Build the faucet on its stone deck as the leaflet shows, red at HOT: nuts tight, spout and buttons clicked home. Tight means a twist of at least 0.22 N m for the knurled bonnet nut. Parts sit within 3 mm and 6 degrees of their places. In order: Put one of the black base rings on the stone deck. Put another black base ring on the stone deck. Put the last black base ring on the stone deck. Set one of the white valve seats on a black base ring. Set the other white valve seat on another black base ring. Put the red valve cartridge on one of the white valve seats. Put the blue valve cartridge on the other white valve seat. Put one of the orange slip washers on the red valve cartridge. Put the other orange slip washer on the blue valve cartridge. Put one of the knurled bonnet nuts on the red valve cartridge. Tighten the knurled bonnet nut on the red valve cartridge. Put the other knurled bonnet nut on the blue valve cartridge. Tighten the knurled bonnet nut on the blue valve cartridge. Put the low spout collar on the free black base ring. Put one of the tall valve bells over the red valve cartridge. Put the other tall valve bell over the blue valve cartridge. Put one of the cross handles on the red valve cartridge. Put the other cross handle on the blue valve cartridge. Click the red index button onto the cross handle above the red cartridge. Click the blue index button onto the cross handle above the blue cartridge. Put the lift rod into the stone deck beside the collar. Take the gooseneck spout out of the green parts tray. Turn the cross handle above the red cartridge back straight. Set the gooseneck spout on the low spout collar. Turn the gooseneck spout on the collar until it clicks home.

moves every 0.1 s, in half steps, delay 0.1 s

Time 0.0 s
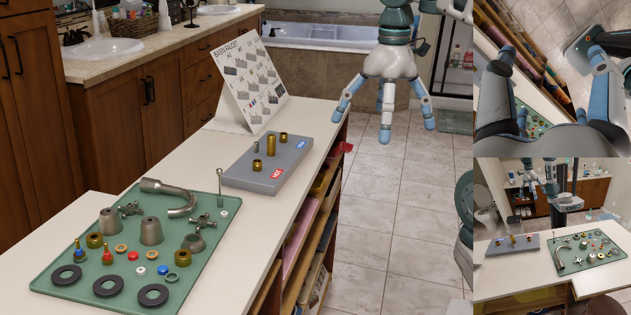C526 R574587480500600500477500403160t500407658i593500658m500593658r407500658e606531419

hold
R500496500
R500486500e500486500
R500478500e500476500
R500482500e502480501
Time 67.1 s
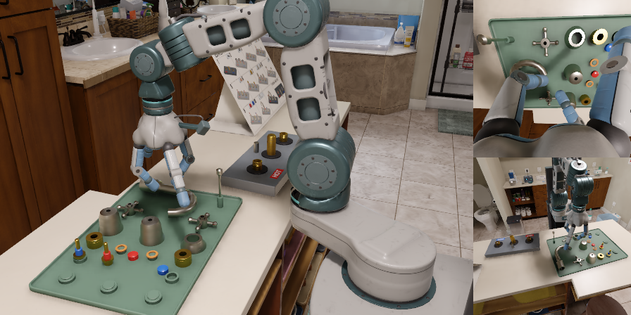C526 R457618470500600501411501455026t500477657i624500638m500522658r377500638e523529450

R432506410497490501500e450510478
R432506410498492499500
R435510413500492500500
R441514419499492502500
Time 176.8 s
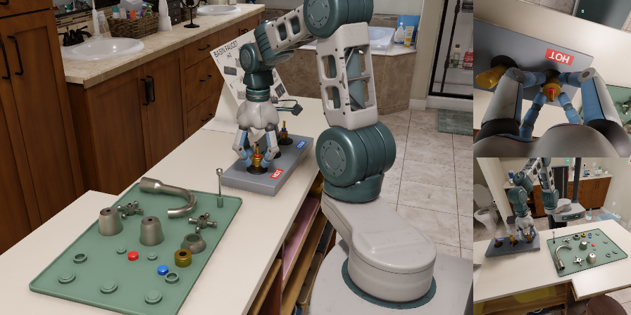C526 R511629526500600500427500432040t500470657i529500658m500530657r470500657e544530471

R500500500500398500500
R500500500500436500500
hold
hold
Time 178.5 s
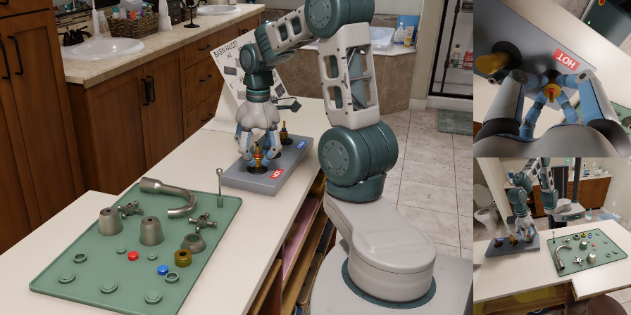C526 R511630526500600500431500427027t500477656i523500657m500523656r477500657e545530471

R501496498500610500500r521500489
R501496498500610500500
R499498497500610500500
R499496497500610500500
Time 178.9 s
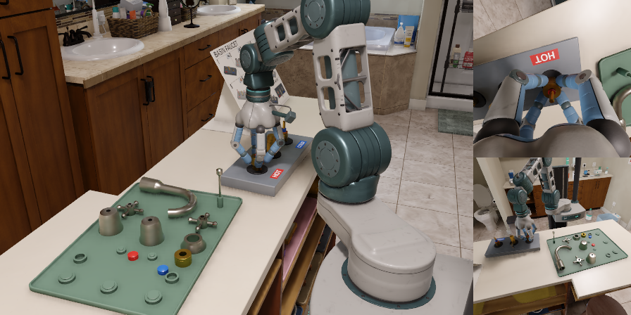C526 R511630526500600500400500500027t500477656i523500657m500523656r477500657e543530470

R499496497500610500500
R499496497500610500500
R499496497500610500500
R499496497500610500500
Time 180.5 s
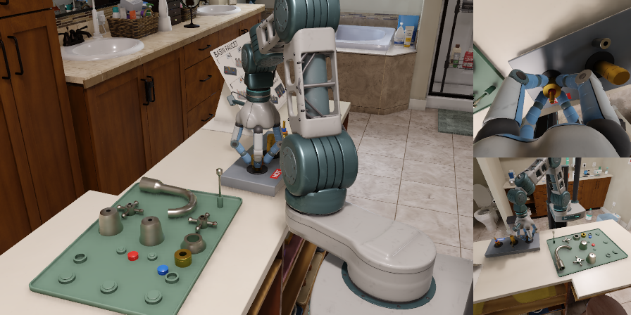C526 R511630526500600500599500488027t500477656i523500657m500523656r477500657e529531464

R499496497500564500500
R497496496500524500500
hold
hold
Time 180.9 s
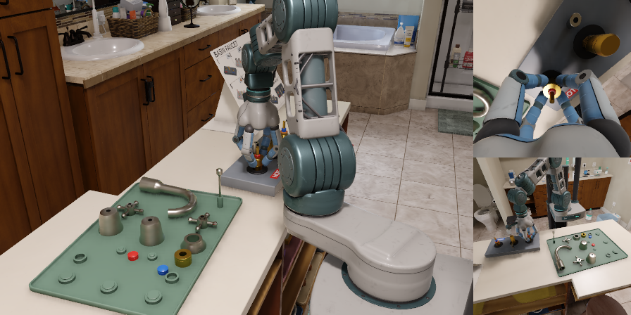C526 R511630526500600500587500450027t500477656i523500657m500523656r477500657e528531464

R501500498500500500500
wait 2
Ri478499488r521499488
R500500500500500500500
Rt500514493i478499488r521499488
Rt500514494i478499488r521499489
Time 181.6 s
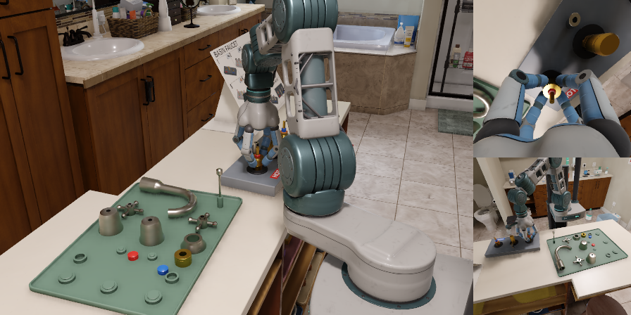C526 R511630526500600500586500450027t500477656i523500657m500523656r477500656e528531464

Ri478499488r521499489
Rt500513494i479499489r520499489
R498498499500498500500t500506498i490499496m500490496r510499496
R498496499500494500500t500499500i501500500m500501500r499500500
R496496498500492500500t500498500i502500500m500502500r498500500
R498498499500494500500t500497500i503500500m500504500r496500500
R498498499500492500500
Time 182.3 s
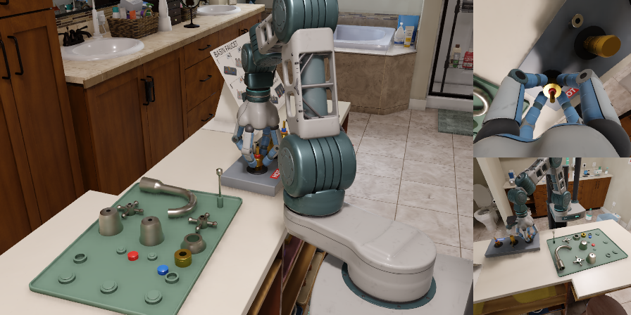C526 R511630526500600500588500453031t500475657i526500657m500525657r475500657e528531464

R500500500500486500500r498500500
R500500500500458500500
R500500500500422500500
R500500500500398500500
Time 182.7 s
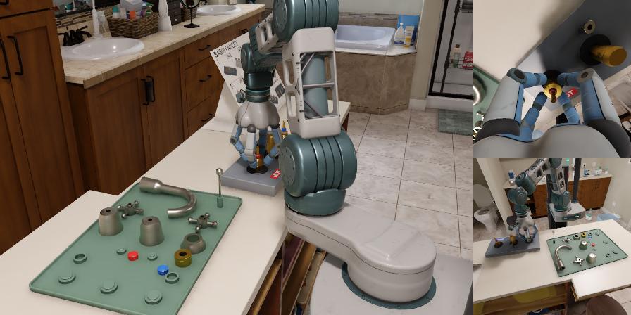C526 R511630526500600500597500475035t500473657i527500657m500527657r473500657e528531464

R503500499500392500500
R500500500500390500500t500499500i501500500
R500500500500390500500t500498500i502500500m500501500r499500500
R500500500498390499500m500502500r498500500
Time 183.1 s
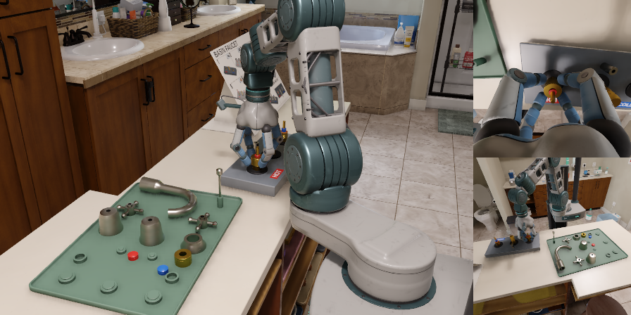C526 R511630526500600501585499552036t500473657i527500657m500527657r473500657e531530465

R500500500498390499500i502500500
R500500500499390502500t500499501r498500501
R500500500499392502500
R502498501500392500500i501500500
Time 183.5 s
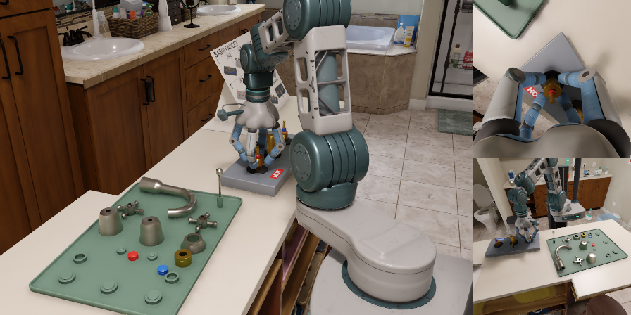C526 R511630526500600500520500598039t500471657i529500657m500529657r471500657e534530466

R500500500500390500500
R500500500500390500500
R500500500500390500500m500501501e521500511
R500500500500390500500
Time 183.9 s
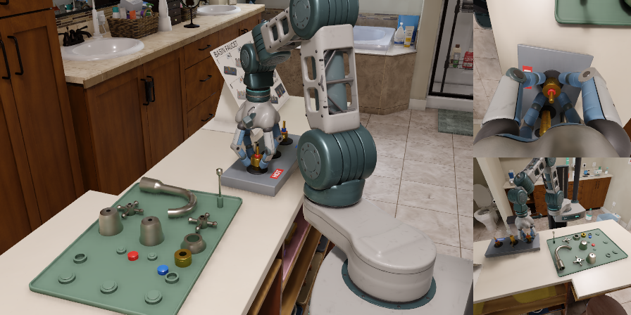C526 R511630526500600501443499582040t500470658i530500657m500529657r470500658e537530467

R503500499500392500500
R500500500500392500500
R498500499500390500500
R500500500500390500500
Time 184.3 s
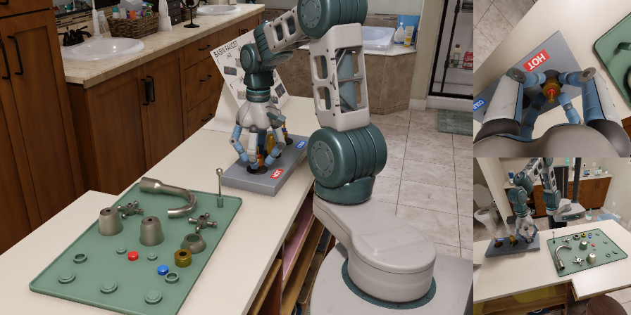C526 R511630526500600501401500515041t500470658i530500657m500530658r470500658e541530469

R500498500500392500500
R500498500500392500500
R500500500500390500500
R500500500500390500500
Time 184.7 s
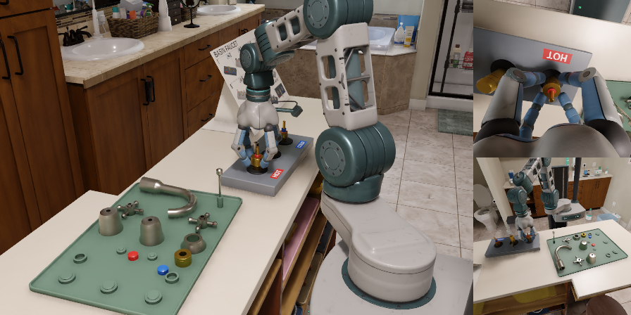C526 R511630526500600500421500438041t500470658i530500657m500530658r470500658e544530471

R500500500500390500500
R500500500500418500500
R500500500500462500500
hold
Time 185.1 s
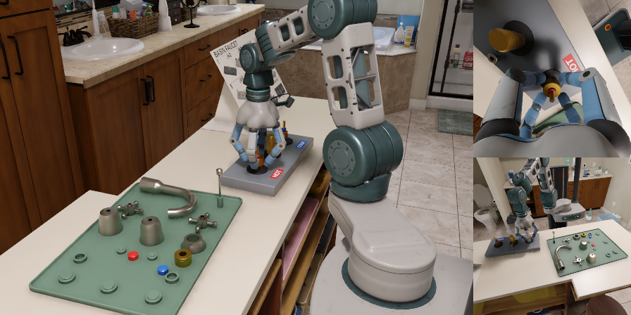C526 R511630526500600500477500403041t500470658i530500657m500530658r470500658e546531472

hold
Rt500502500i499500500m500498500r501500500
R500500500500504500500t500506500i496500500m500494500r505500500
R500500500500506500500
Rt500506500i496500500m500494500r505500500
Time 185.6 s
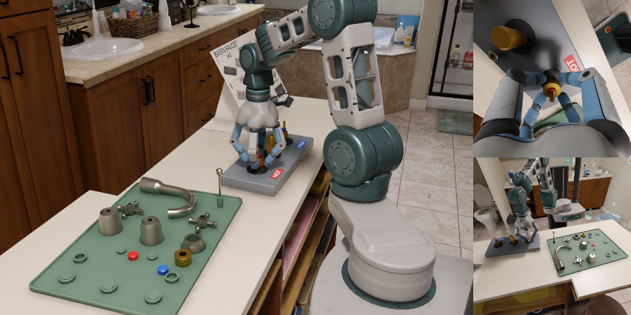C526 R511630526500600500477500403037t500472658i529500657m500529658r471500658e546531472

R500500500500506500500t500501499i496500500m500495499r505500500
R501500498500510500500i496500500
R501500498500522500500t500505498i497500499m500494498r504500498
R500500500500558500500t500512496i488500495m500486494r513500494
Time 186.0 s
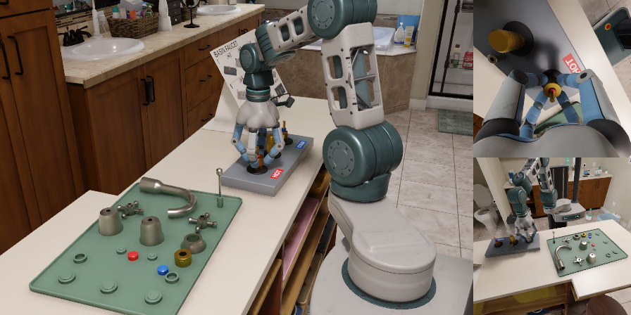C526 R511630526500600500472500404030t500475658i525500658m500524658r476500658e546531472

R500500500500592500500t500515494i484500492m500482491r517500491
R500500500500608500500i484500492m500481491r518500491
R498498499500612500500t500515493i483500491m500480490r519500490
R498498499501612498500t500516493i481500490m500478489r521500489
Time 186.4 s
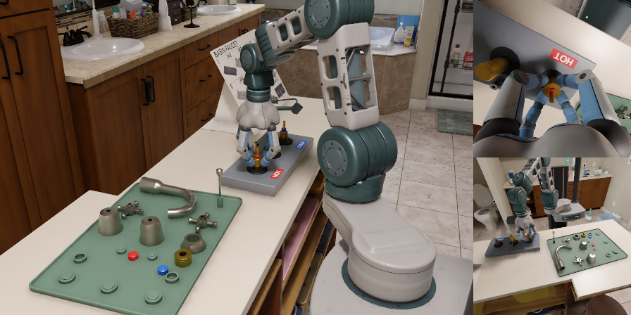C526 R511630526499600500423500436027t500477657i523500657m500523657r477500657e544530471

R499498497501612498500t500517492i480500489m500477487r522500488
R501498498500612500500
R501498498500612500500
R501498498500612500500
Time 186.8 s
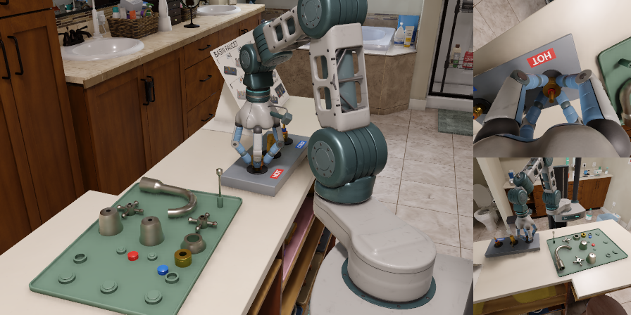C526 R511630526500600501401500513026t500477657i523500656m500522657r477500657e541530469

R499498497500612500500e491500495
R499498497500612500500
R499498497500612500500
R499498497500612500500
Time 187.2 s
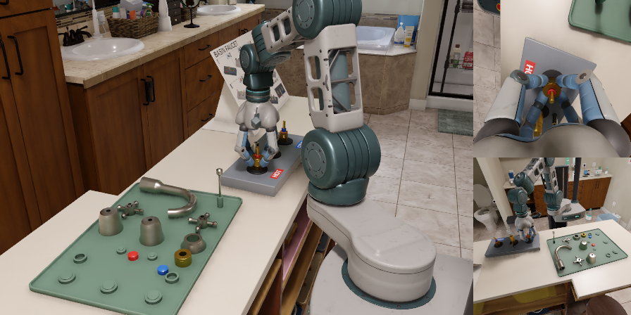C526 R511630526500600501443500582026t500477657i523500656m500522657r477500657e538530468

R499498497499612502500
R499498497500612500500
R499496497500610500500
R499496497500612500500
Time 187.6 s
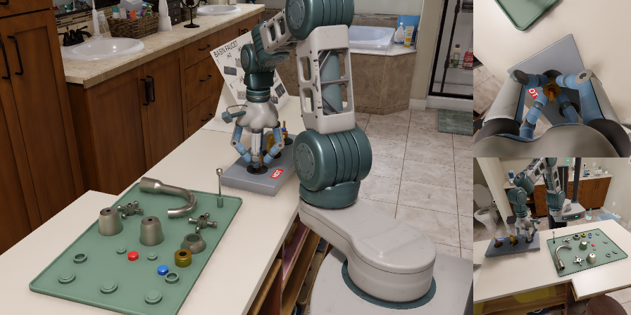C526 R511630526500600500523500597026t500477657i523500656m500522657r477500657e534530467

R499498497500612500500
R499496497500612500500
R499496497500612500500
R498496499501612498500
